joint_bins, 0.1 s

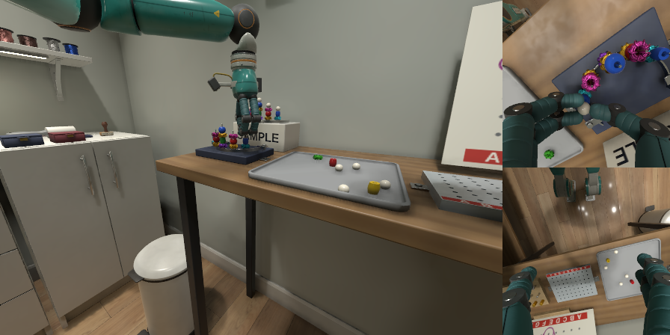R joints 145 40 -69 99 121 -99 6, 370 41 1045, 0 0 -100, 0 100 0, 126, tips 0 -75 146, 12 74 147, -12 74 147. L joints 84 100 -51 104 -80 88 93, 479 415 863, 2 0 -100, 45 89 1, 6, tips 0 12 129, 12 -11 131, -12 -11 131. Torso joints 349. Base. Camera 156 66 917, 67 68 -28, 71 -70 0

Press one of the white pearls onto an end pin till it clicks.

128 128 128 128 128 128 128 255 128 128 128 128 128 128 128 128 128 128 128 128 128 128 128 128 9 128 129 129 128 127 128 128 128 128 128 128 128 128
